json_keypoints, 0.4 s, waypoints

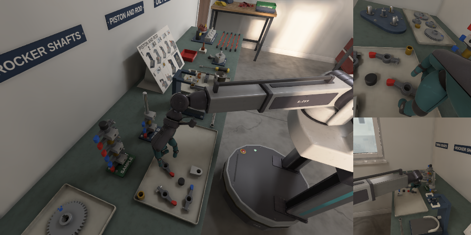R 627 458 55, -31 19 -93, 54 84 0, 31, tips 15 13 122, 15 81 123, 6 36 87, -9 32 78, -18 32 70. Base. Camera 499 749 624, 22 -66 -72, -93 -36 4
{"arm": {"points": [663.3, 434.7, 167.1, 613.2, 436.7, 55.2, 640.2, 479.4, 55.3], "thumb": [14.5, 13.1, 122.0], "index": [14.9, 81.1, 122.9], "middle": [6.2, 36.1, 86.6], "ring": [-8.9, 31.6, 78.3], "little": [-18.4, 32.1, 70.0]}, "base": [0.0, 0.0, 0.000]}

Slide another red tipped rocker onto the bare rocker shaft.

{"arm": {"points": [666.5, 441.2, 153.0, 621.1, 450.2, 41.1, 638.4, 478.0, 41.1], "thumb": [14.6, 23.4, 122.1], "index": [14.9, 64.0, 123.0], "middle": [6.2, 36.2, 86.7], "ring": [-9.2, 31.7, 77.7], "little": [-18.1, 32.3, 70.6]}, "base": [0.0, -0.1, 0.000]}
